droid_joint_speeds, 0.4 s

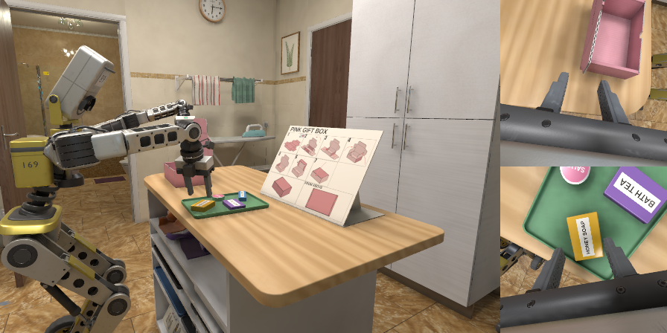R joints 129 80 -121 98 -75 82 -29, 430 -409 65, 19 20 -96, 71 -71 0, 56. L joints 108 35 -94 38 -45 100 -77, 573 250 193, 1 -65 -76, -100 -2 0, 43. Torso joints 283. Base. Camera 167 -1319 319, 43 88 -18, 90 -44 0

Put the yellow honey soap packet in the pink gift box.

[-0.19, 0.08, -0.06, 0.07, -0.11, -0.24, 0.03, 0.49, 0.00, 0.00, 0.00, 0.00, 0.00, 0.00, 0.00, 0.61, 0.000, 0.000, 0.000, 0.000]
